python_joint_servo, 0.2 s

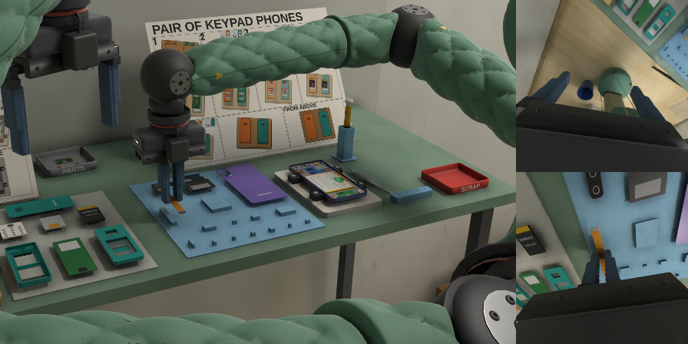R joints 101 29 -95 104 -81 89 -82, 728 3 45, 0 -1 -100, -39 -92 1, 11. L joints 120 65 -82 120 -60 112 -118, 550 329 302, 0 0 -100, 0 -100 0, 110. Torso joints 489. Camera -111 798 604, 58 -71 -41, -77 -64 3
right.servo_j([1.766, 0.502, -1.652, 1.820, -1.410, 1.546, -1.430])
right.gripper.move(0.011)
left.servo_j([2.089, 1.126, -1.439, 2.097, -1.054, 1.954, -2.053])
left.gripper.move(0.110)
torso.move(0.489)

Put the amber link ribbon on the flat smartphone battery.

right.servo_j([1.787, 0.568, -1.640, 1.881, -1.389, 1.565, -1.433])
right.gripper.move(0.009)
left.servo_j([2.090, 1.124, -1.439, 2.096, -1.053, 1.955, -2.052])
torso.move(0.488)
